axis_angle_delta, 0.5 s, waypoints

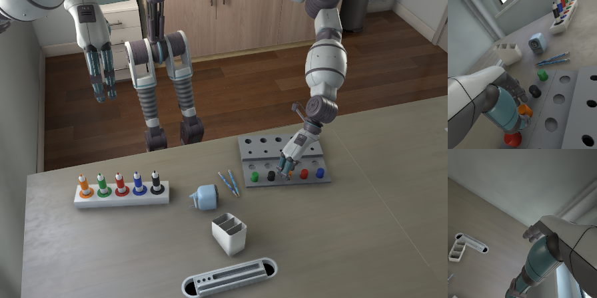R 731 -338 1367, 0 0 -100, 99 -17 0, 119, tips 21 -14 152, 30 130 154, 6 130 155. L 733 223 797, 2 -7 -100, -48 87 -7, 30, tips 21 -33 153, 33 -83 155, 9 -83 154. Camera 1579 -429 1932, -64 30 -70, 41 91 1

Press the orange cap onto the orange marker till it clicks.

right position: 0.0 0.0 0.1
left position: 0.0 0.0 -0.8; rotation: -0.01 -0.98 0.19 0.2; gripper: 1.4; thumb: 0.0 -0.7 0.0; index: 0.0 1.1 0.0; middle: 0.0 1.0 0.0
